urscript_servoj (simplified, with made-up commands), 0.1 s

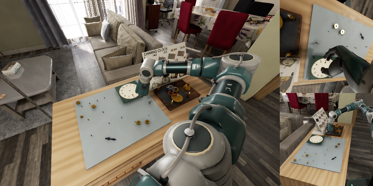R joints 60 93 -74 114 78 -64 -109, 423 -456 143, 59 -46 -66, -38 56 -73, 32, tips 15 24 125, 24 71 125, 6 70 125, -10 40 66, -21 39 59. Torso joints 654. Base. Head -49 47. Camera 104 -65 645, 45 -51 -73, -75 -66 0
servoj([1.0525, 1.6316, -1.2999, 1.9948, 1.3594, -1.1225, -1.8996])
rq_move(171)
set_thumb([0.015, 0.024, 0.125])
set_index([0.024, 0.071, 0.125])
set_middle([0.006, 0.070, 0.125])
set_ring([-0.010, 0.040, 0.066])
set_little([-0.021, 0.039, 0.059])
set_torso([0.654])
set_base([0.000, 0.000, 0.0000])
set_head([-0.8490, 0.8216])

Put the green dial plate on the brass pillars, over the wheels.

servoj([1.0247, 1.6201, -1.3178, 1.9951, 1.3772, -1.0762, -2.0640])
set_ring([-0.010, 0.040, 0.065])
set_head([-0.8470, 0.8219])
